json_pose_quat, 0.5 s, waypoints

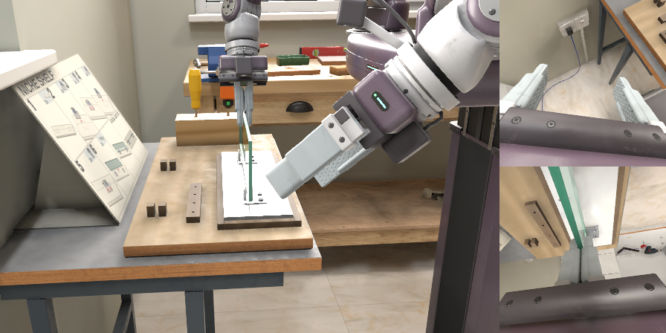R 365 -47 945, 2 42 -91, -100 2 -1, 6. L 342 452 1016, 67 -25 -69, -55 -80 -24, 94. Base. Camera 435 901 1190, -8 -94 -34, -100 9 -1
{"right": {"position": [0.365, -0.047, 0.945], "rotation": [0.158, -0.684, 0.696, 0.147], "gripper": 0.006}, "left": {"position": [0.342, 0.452, 1.016], "rotation": [0.003, 0.865, -0.314, 0.391], "gripper": 0.094}, "base": [0.000, 0.000, 0.000]}

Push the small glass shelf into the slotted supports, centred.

{"right": {"position": [0.365, -0.047, 0.934], "rotation": [0.157, -0.684, 0.697, 0.149], "gripper": 0.000}}
